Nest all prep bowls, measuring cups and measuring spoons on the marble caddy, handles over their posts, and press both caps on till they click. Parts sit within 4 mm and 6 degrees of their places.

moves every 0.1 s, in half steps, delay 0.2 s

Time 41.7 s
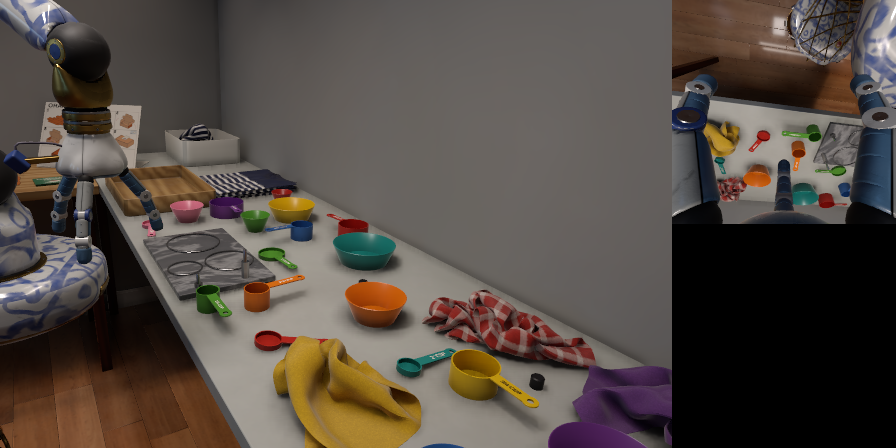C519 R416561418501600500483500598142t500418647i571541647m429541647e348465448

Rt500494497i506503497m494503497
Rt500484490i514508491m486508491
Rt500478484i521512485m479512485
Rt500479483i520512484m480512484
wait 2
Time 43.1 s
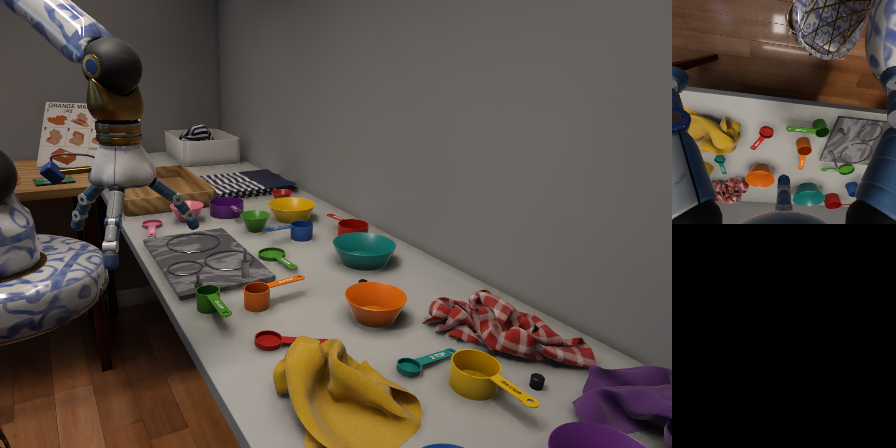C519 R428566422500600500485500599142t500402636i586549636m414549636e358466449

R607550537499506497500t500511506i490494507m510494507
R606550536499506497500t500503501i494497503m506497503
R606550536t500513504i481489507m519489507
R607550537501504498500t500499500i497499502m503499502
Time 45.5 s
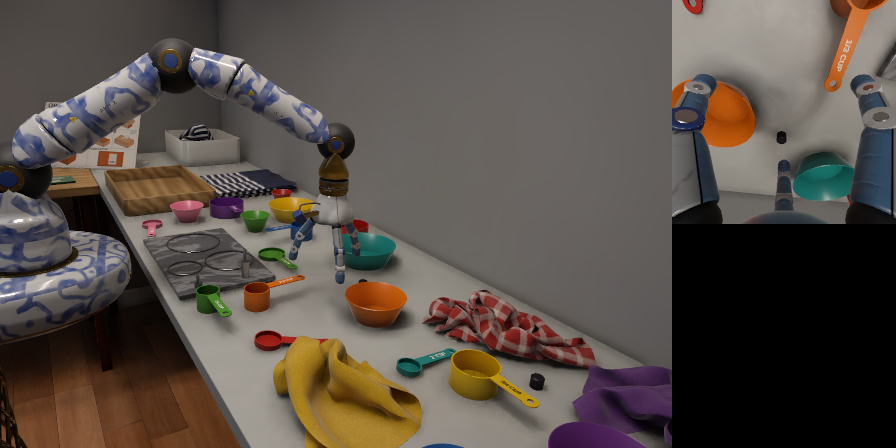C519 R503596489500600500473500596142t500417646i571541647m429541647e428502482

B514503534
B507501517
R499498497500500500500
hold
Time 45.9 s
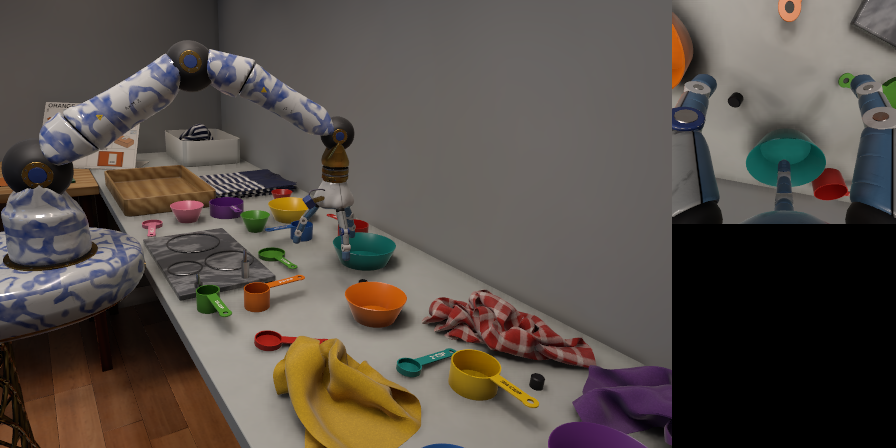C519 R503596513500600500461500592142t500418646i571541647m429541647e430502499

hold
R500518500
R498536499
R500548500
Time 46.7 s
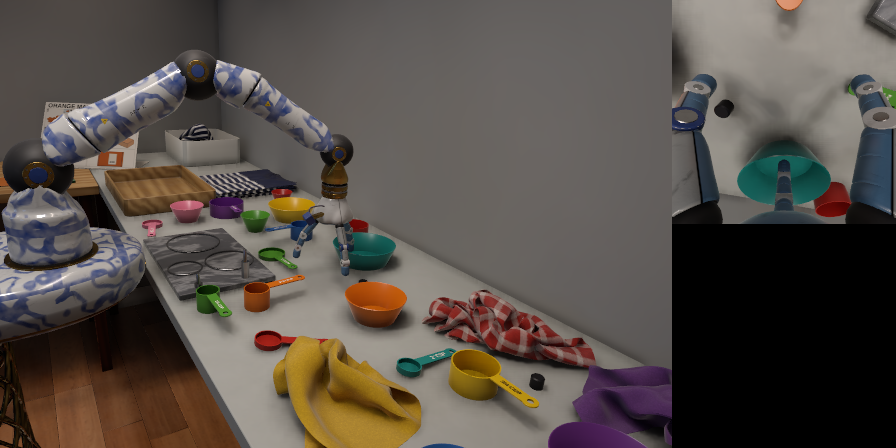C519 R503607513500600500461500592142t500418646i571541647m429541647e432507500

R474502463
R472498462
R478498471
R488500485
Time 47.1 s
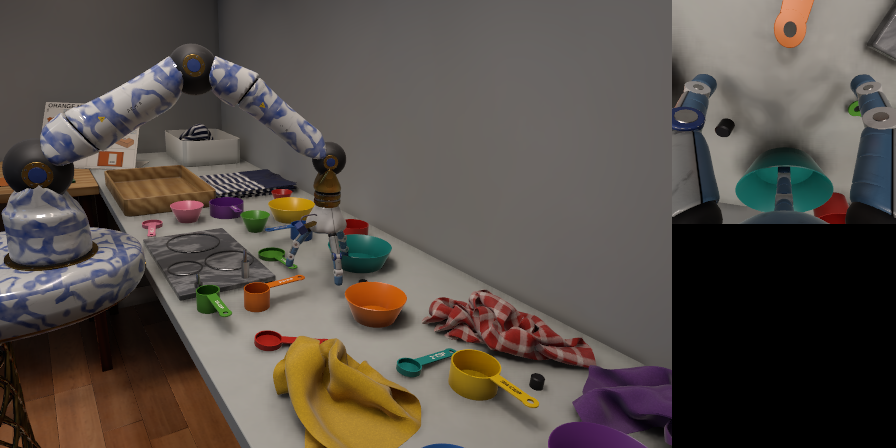C519 R499609507500600500461500592142t500418646i571541647m428542646e431504498

hold
hold
hold
hold
R502476504t500495497i505503497m497502497
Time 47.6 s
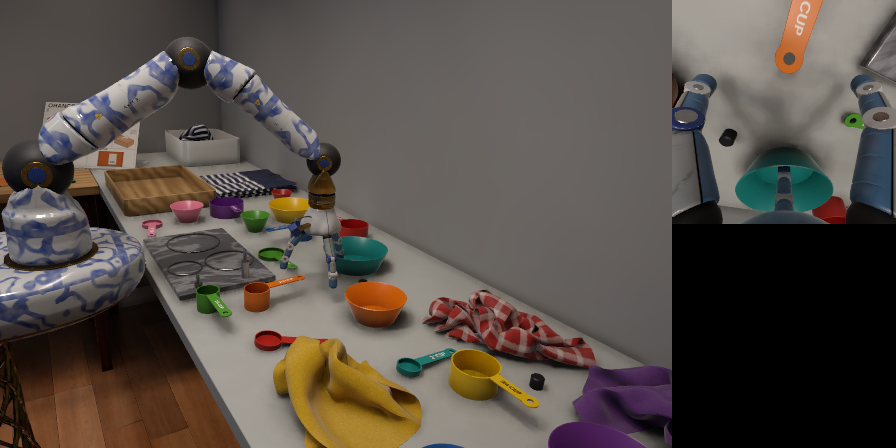C519 R497610504500600500461500592142t500418646i571541647m428542646e430501497

R504452508t500490494i510505494m491505493
R506444509500506500500t500484490i514508490m486508490
R510450514500516500500t500482487i516509488m483509488
R522466529500536500500t500484488i514508489m485508490
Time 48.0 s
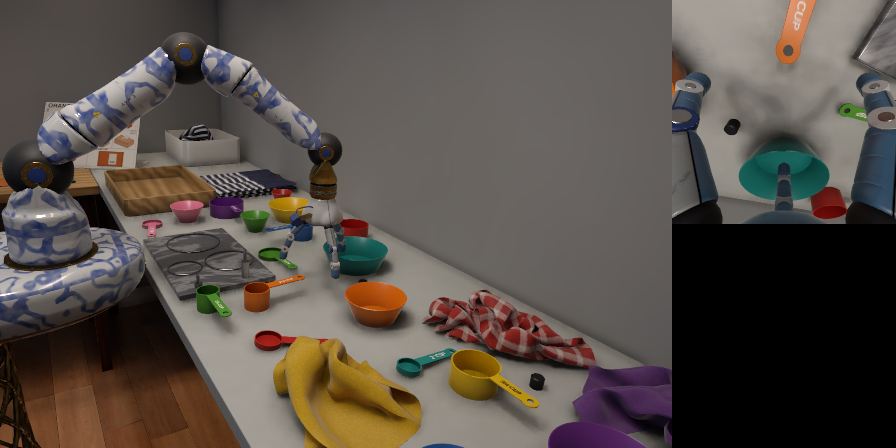C519 R497603505500600500461500592142t500411642i577544643m424544643e429499496

R533486544501556498500t500491492e507530536
R540496555502568497500i505503496
R544500560502574497500m499501499
R546502561502576497500
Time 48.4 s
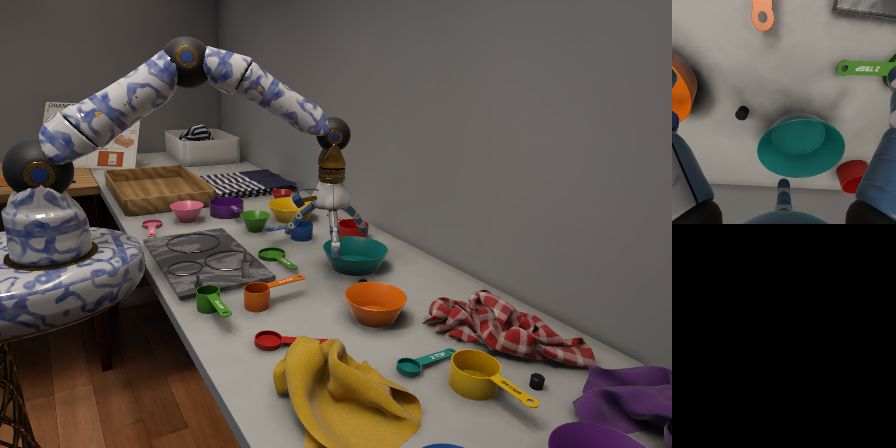C519 R503597513501600501494499600142t500394629i592553632m407553631e428501501

R546502561505576496500
R544500560505574496500
R541500554505570496500
R531502540505552496500
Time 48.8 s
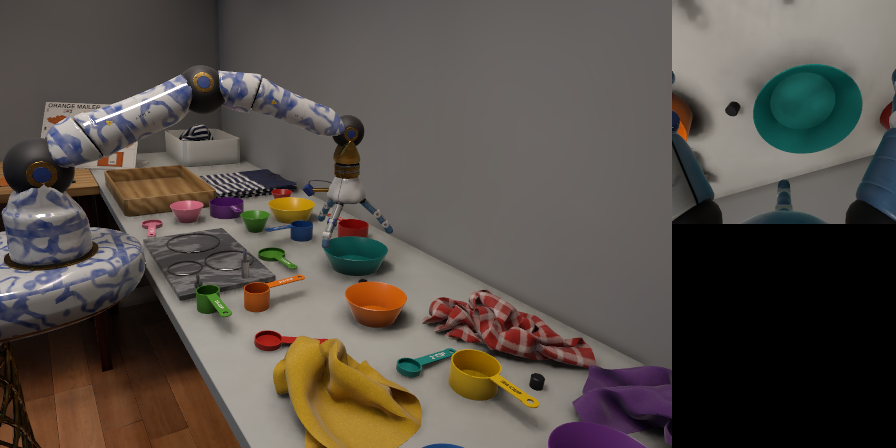C519 R513597527504600501550497587142t500393629i593554631m407554631e433514508

R521502526504534498500
R511500512503516499500
R505500503503504499500
hold
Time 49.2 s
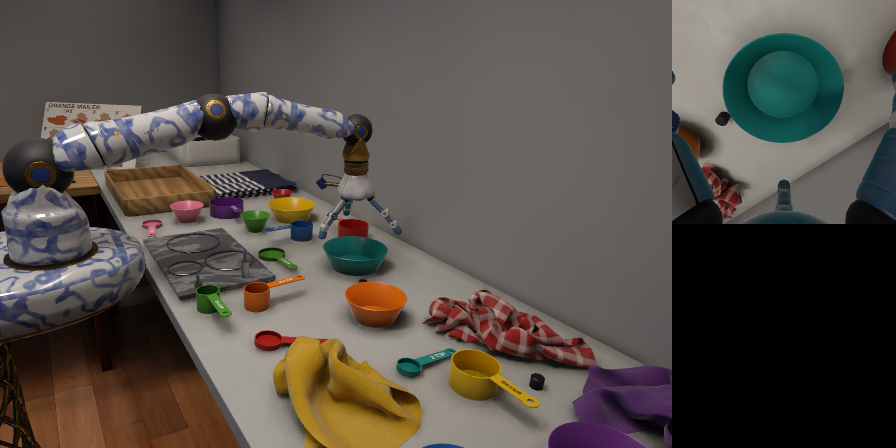C519 R519597535506600502577494564142t500393629i593554631m407554631e438528509

hold
R500514500500500500500t500503502i498499501m501500500
R500530500t500505505i496497503m503498502
R501542498499500502500i496497503
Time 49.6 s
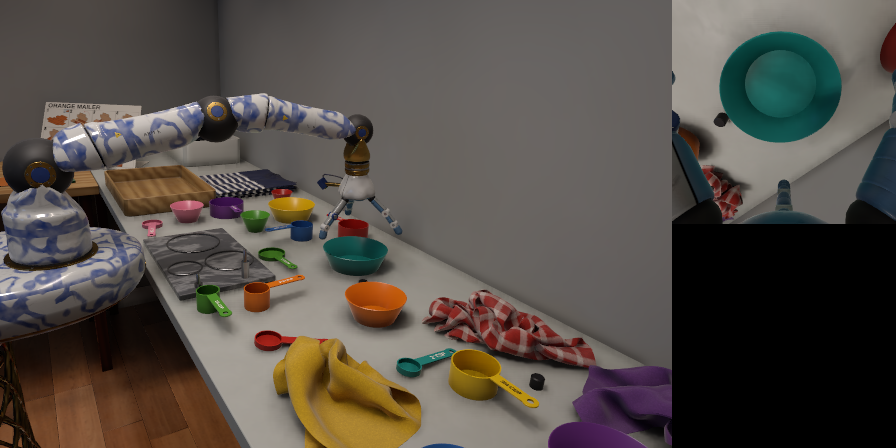C519 R520597535506600503577494563142t500393629i593554631m407554631e439529508

R499548497t500505504i495497503m504498502
R501540498t500506505i496498503m504498502
R500528500t500506505i496498503m504498502
R500514500t500505504i496498503m504497503
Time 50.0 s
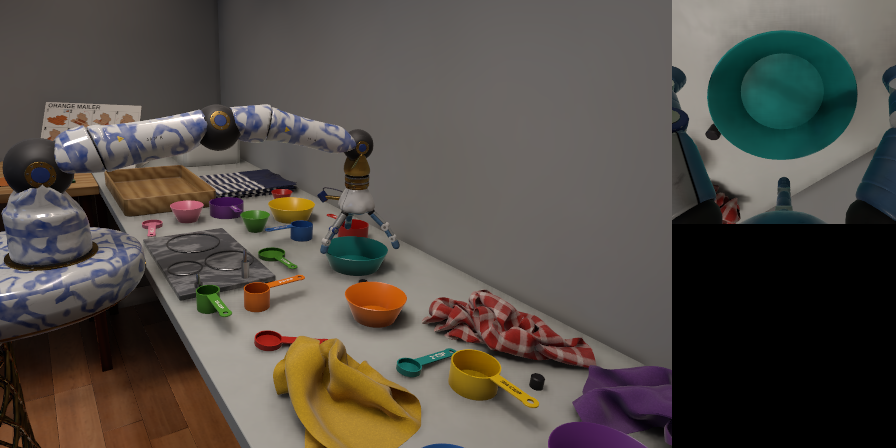C519 R519607534505600502577495563142t500399634i588550634m411552633e440533509

Rt500506504i496498503m504497504
Rt500506504i494497504m504497504
Ri495497504m504498504
Rt500504502m505497504
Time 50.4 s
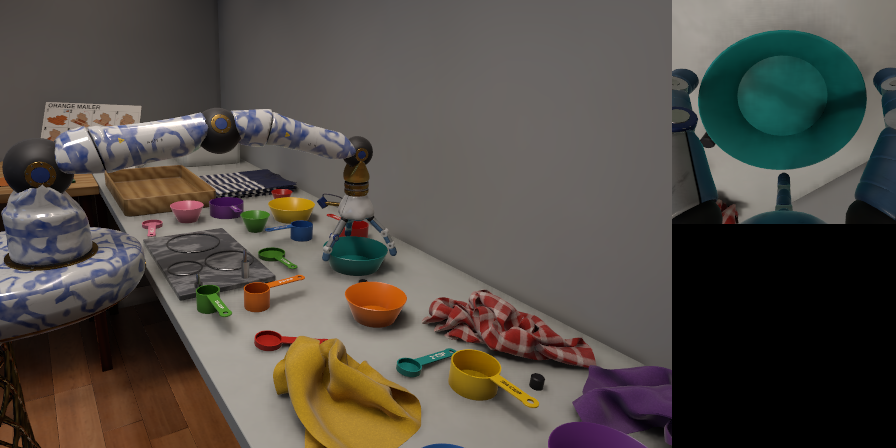C519 R520609535505600502577495563142t500406640i584548637m415549637e440535509

Rt500504502i497498503m506497504
Ri496498503m506497504
Rt500497499i496498503m505497504
Rt500498499i499499501m501500501
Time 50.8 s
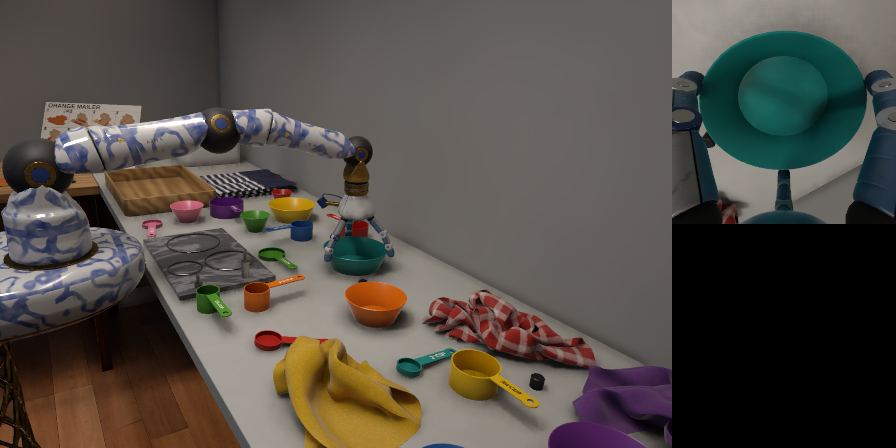C519 R520609534505600502577495563142t500411642i579546641m421546641e440535509

Rt500502500i495497502m505497502
Rt500507502i490494504m510495504
R499502502t500509503i487493505m513493505
Rt500507503
Ri488494505
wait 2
R498480499i489494505
R492454497
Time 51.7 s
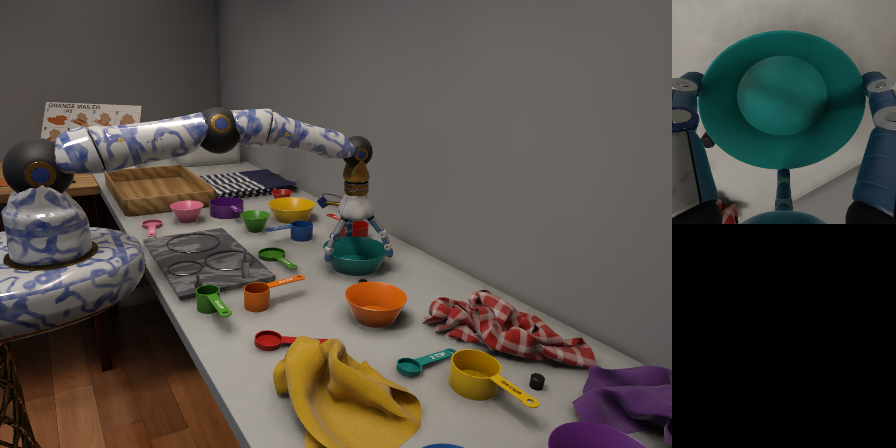C519 R520609535505600502577495563142t500412642i576544642m423544642e440535509

R481424492500502500500
R464408486500504500500e460406514
R441410477500508500500e437386518
R420420469497512501500
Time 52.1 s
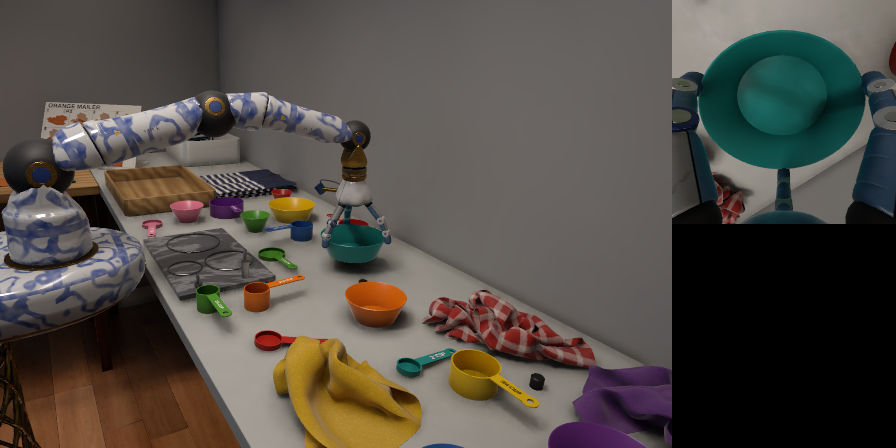C519 R517598534505600503578494562142t500412642i577544643m423544642e437526509

R406440461497512501500
R396460458499514502500
R390474456498516503500
R390484456498518503500
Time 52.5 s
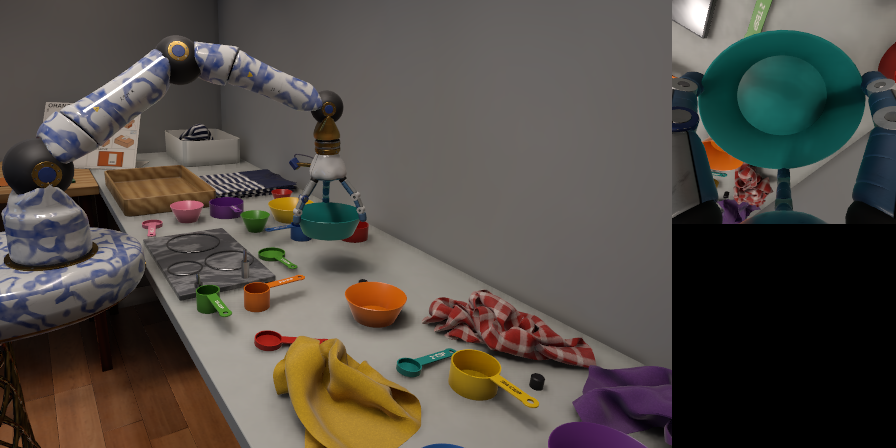C519 R498583526506600502583493555142t500412642i577543643m423544642e420500512

R390492456498518503500
R389496453496516502500e419442470
R388496452497516501500e419448463
R388496455499518502500
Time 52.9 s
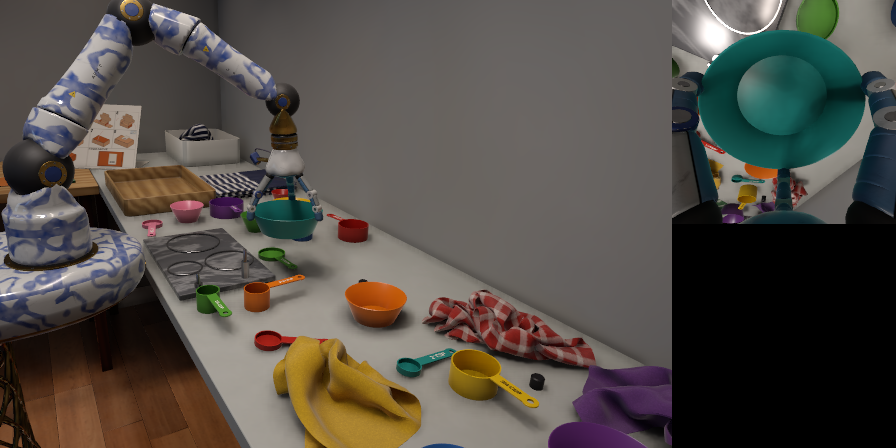C519 R474581516506600502590494544142t500412642i577543643m423544642e401482506

R394498456498516503500
R406498461498514503500
R429498472499512502500
R456498480499508502500
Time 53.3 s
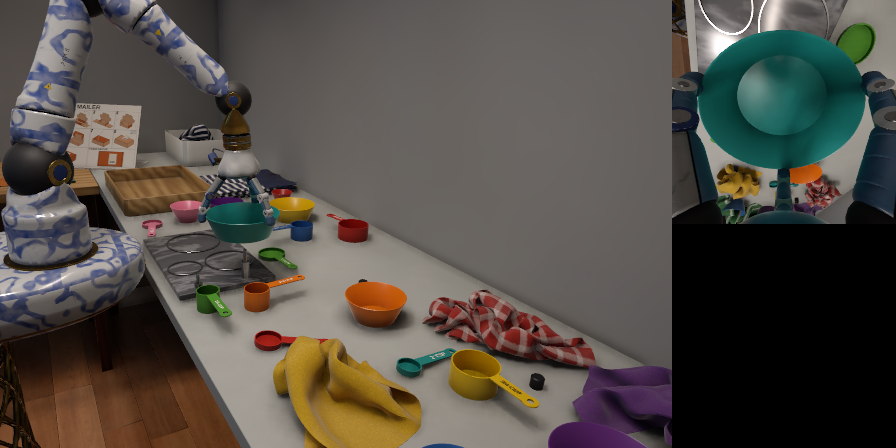C519 R450581507506600501594494533142t500412642i577543643m423544642e384471494

R479498488
hold
hold
hold
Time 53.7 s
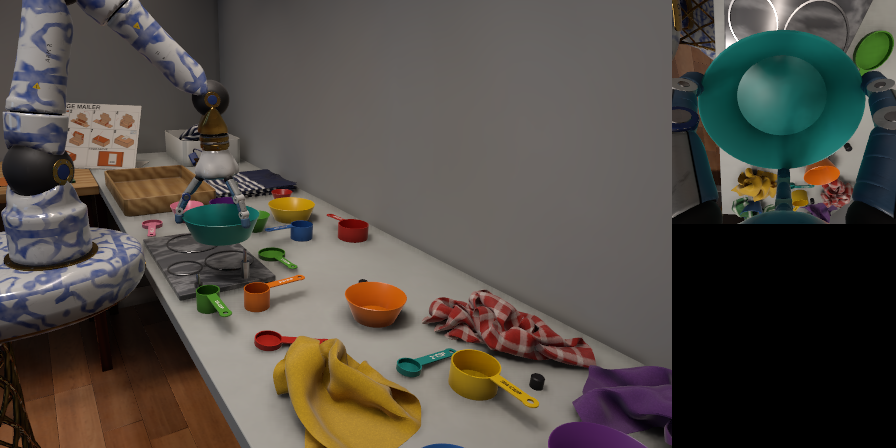C519 R441581503505600501596495529142t500412642i577543643m423544642e378467483

hold
hold
B500504501
B500512501
B500521500
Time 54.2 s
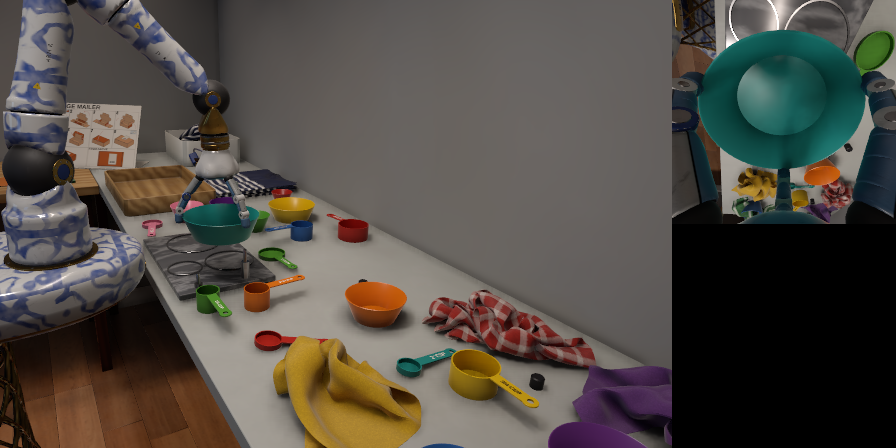C519 R441581503505600500596495529142t500412642i577543643m423544642e378467483

B500528500
B500534501
B500540501
B500544500
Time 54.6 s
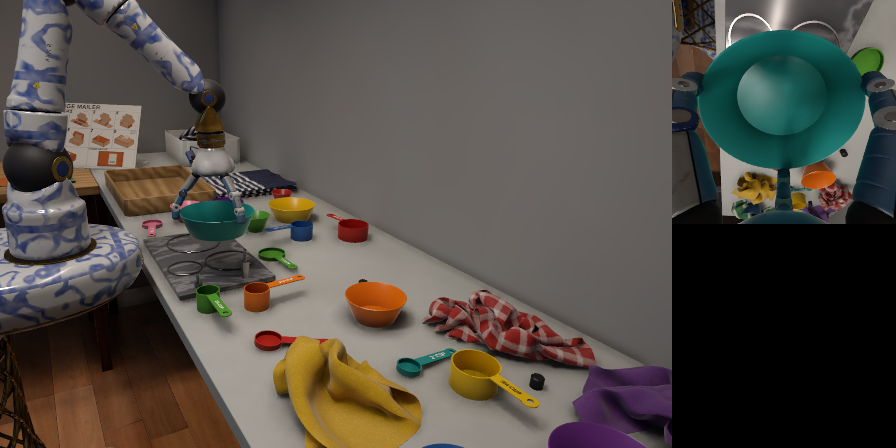C519 R437581511505600500596495529142t500412642i577543643m423544642e374467491

B499546500
B499547501
B500546501
R499500502 B500543501
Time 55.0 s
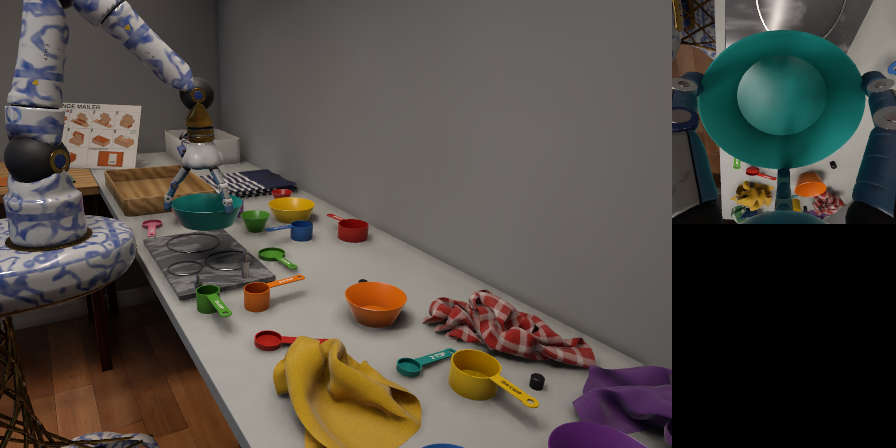C519 R427581527505600500596495529142t500412642i577543643m423544642e363467507

B500539501
B500534500
B500527500
B500519500
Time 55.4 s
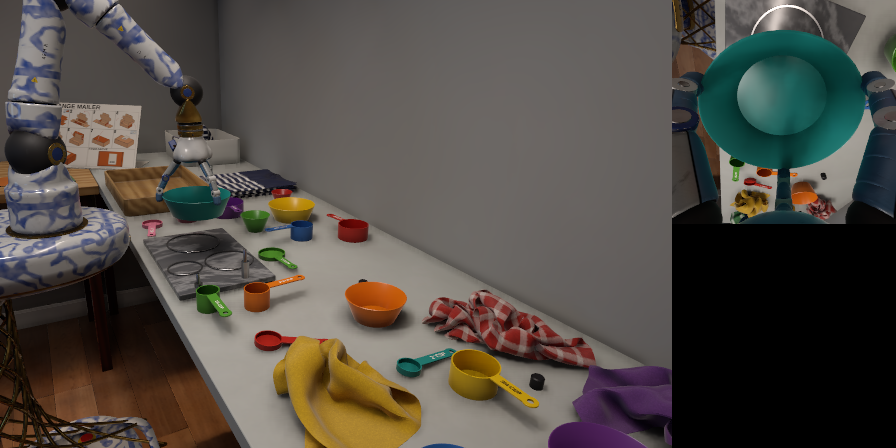C519 R416581544505600500595495529142t500412642i577543643m423544642e353467523

B500511500
hold
R501498498
hold
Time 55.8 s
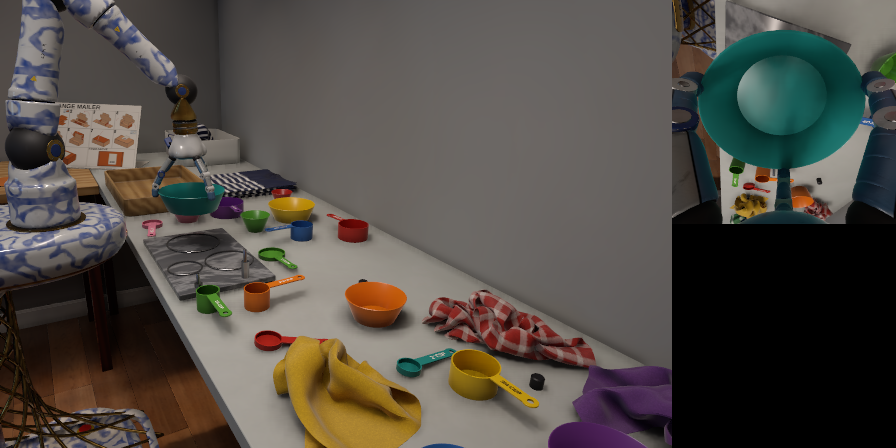C519 R411581551505600500595495529142t500412642i577543643m423544642e348467530

hold
R500518500
R500536500
R501540503
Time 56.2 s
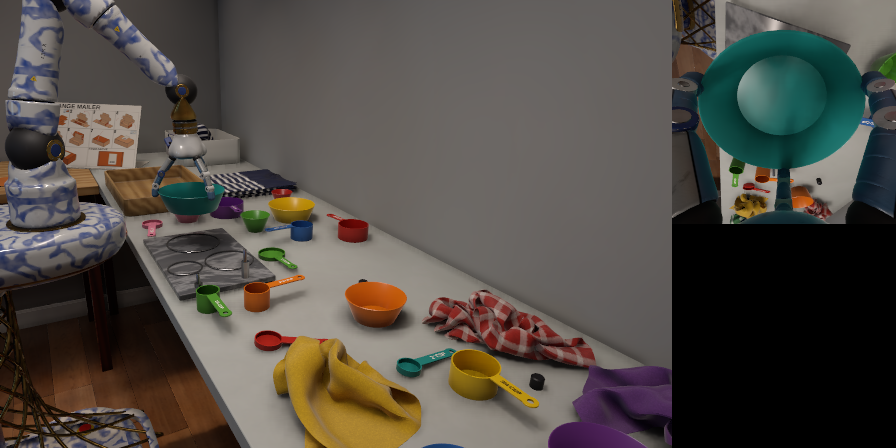C519 R411581551505600500595495529142t500412642i577543643m423544642e348467530

R501534503
R500520500
R501504498500502500500
R500498500
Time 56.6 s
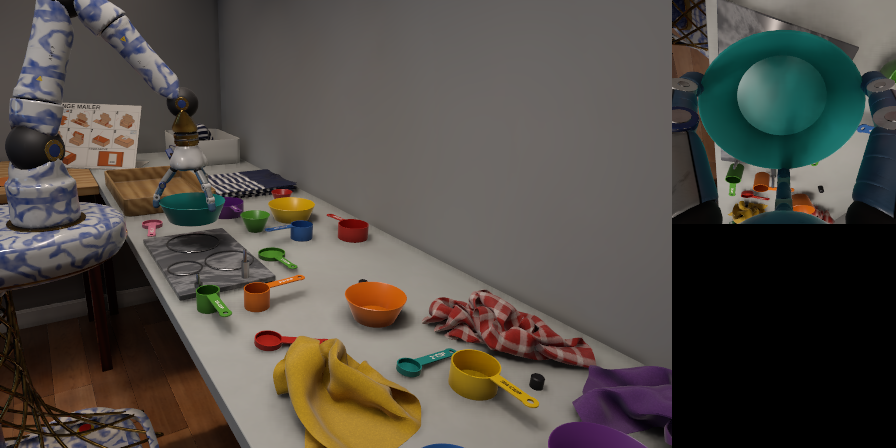C519 R411589552505600500595495529142t500412642i577543643m423544642e352469538

Ri489496505m513494506
R500502500
R499512502
R496524502
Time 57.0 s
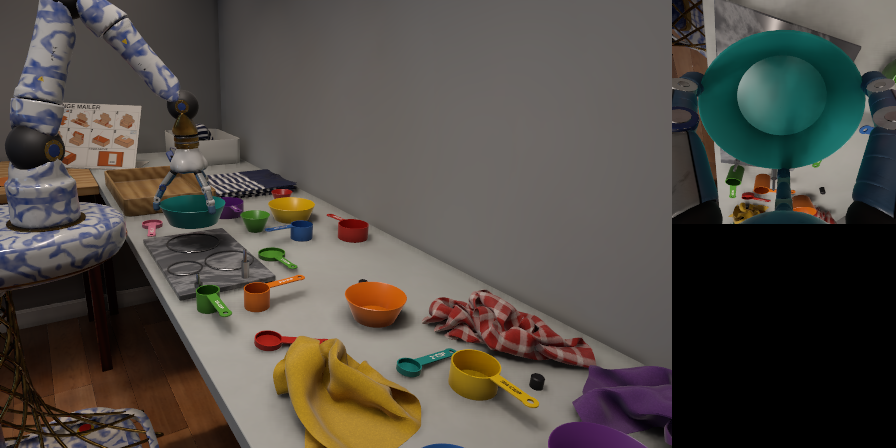C519 R411590551505600500596495528142t500412642i577544643m423544642e352470539

R496536502501500498500
R496542502
R496544502
R497542501
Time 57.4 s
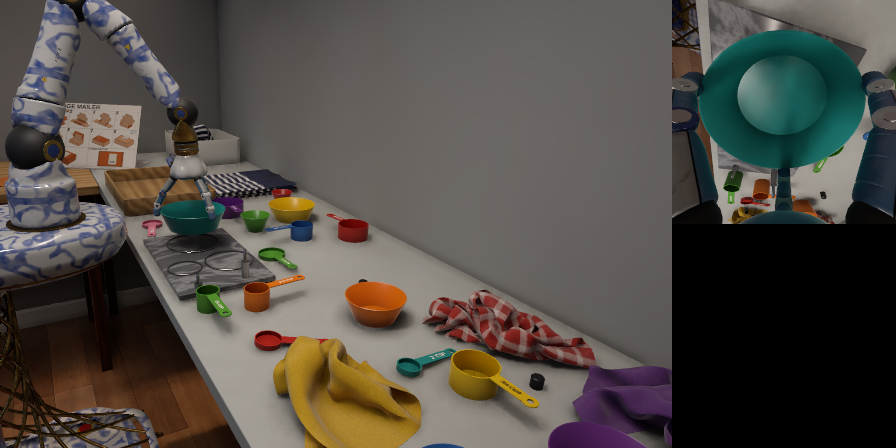C519 R411595552506600500596495529142t500412642i577544643m423544643e355471542

R498534499
R500524500
hold
R500502500
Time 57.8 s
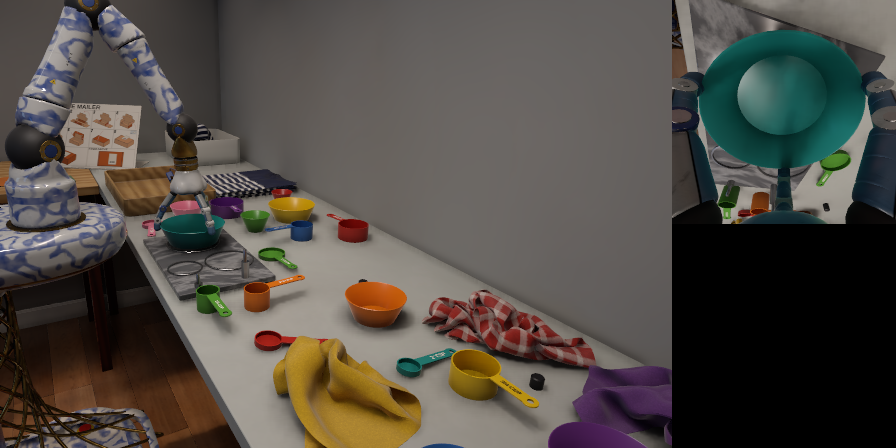C519 R411604552506600500596494528142t500412642i577544643m423544643e361475548

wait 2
R499502497
R498502496
R498502496
hold
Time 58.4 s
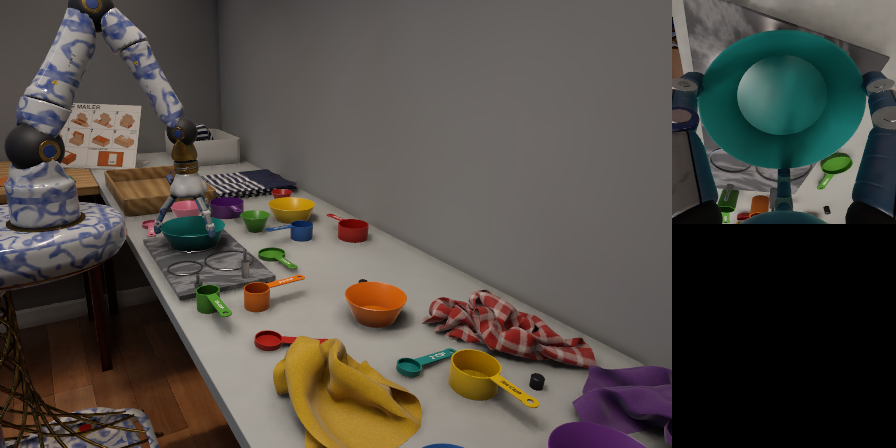C519 R411605552506600500596494529142t500412642i577544643m423544643e362475548

hold
R500498500
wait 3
R500500500t500505502i490495504m510494504
Rt500502501i496498502m504498502
Rt500499500i501500500m499500500
Rt500499499i501501499m499501499
Rt500498499i501501499m499501499
Rt500498498i502501498m499501498
